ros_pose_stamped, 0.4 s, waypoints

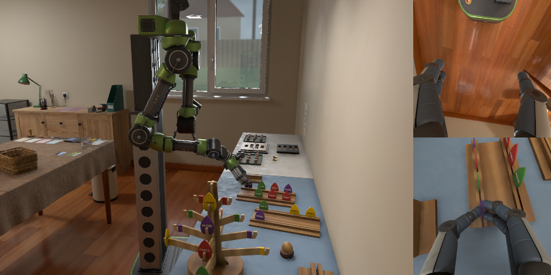R 395 -187 832, 63 -23 -74, -30 -95 4, 0, tips 0 -7 145, 12 8 146, -12 7 146. L 16 422 887, 0 0 -100, -100 0 0, 126, tips 0 75 145, 12 -74 147, -12 -74 147. Base. Camera 273 -1616 1404, -5 97 -24, 100 5 0
right_pose: {position: {x: 0.3955, y: -0.1865, z: 0.8322}, orientation: {x: 0.923, y: -0.136, z: 0.351, w: 0.075}}
right_gripper: {position: 0.0000}
right_thumb: {thumb_x: 0.0000, thumb_y: -0.0069, thumb_z: 0.1447}
right_index: {index_x: 0.0115, index_y: 0.0078, index_z: 0.1463}
right_middle: {middle_x: -0.0115, middle_y: 0.0074, middle_z: 0.1460}
left_pose: {position: {x: 0.0161, y: 0.4223, z: 0.8866}, orientation: {x: 0.707, y: -0.707, z: 0.000, w: 0.001}}
left_gripper: {position: 0.1261}
left_thumb: {thumb_x: 0.0000, thumb_y: 0.0752, thumb_z: 0.1454}
left_index: {index_x: 0.0115, index_y: -0.0741, index_z: 0.1465}
left_middle: {middle_x: -0.0115, middle_y: -0.0741, middle_z: 0.1465}
base: {forward: 0.0000, left: 0.0000, turn_left: 0.000}

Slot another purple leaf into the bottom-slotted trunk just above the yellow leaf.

right_pose: {position: {x: 0.4146, y: -0.2083, z: 0.8918}, orientation: {x: 0.922, y: -0.141, z: 0.352, w: 0.080}}
right_gripper: {position: 0.0002}
right_thumb: {thumb_x: 0.0000, thumb_y: 0.0231, thumb_z: 0.1237}
right_index: {index_x: 0.0115, index_y: -0.0178, index_z: 0.1316}
right_middle: {middle_x: -0.0115, middle_y: -0.0182, middle_z: 0.1314}
left_pose: {position: {x: 0.0160, y: 0.4223, z: 0.8867}, orientation: {x: 0.707, y: -0.707, z: 0.000, w: 0.001}}
base: {forward: -0.0005, left: -0.0008, turn_left: 0.001}
